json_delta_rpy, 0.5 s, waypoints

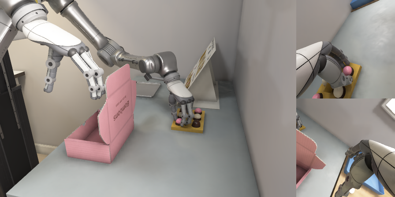R 491 -277 268, 0 0 -100, 100 0 0, 104, tips 9 -10 133, 25 112 135, 7 113 135, -11 113 131. L 682 81 30, 3 -2 -100, -76 65 -3, 31, tips 15 -28 134, 26 -75 136, 7 -76 136, -11 -46 61. Base. Camera 773 -688 431, -25 89 -38, 97 26 -2

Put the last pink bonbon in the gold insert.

{"right": {"position": {"x": -0.1, "y": 0.3, "z": 0.2}}, "left": {"position": {"x": 0.5, "y": 1.8, "z": 23.3}, "rotation": {"roll": 0.0, "pitch": 0.1, "yaw": 0.5}, "grip": 0.37, "thumb": {"thumb_x": -0.6, "thumb_y": 5.2, "thumb_z": -0.1}, "index": {"index_x": 0.0, "index_y": 0.4, "index_z": 0.0}, "middle": {"middle_x": 0.0, "middle_y": 0.4, "middle_z": 0.0}, "ring": {"ring_x": 0.0, "ring_y": 2.5, "ring_z": 8.8}}, "base": {"forward": 0.1, "left": -0.2, "turn_left": 0.0}}
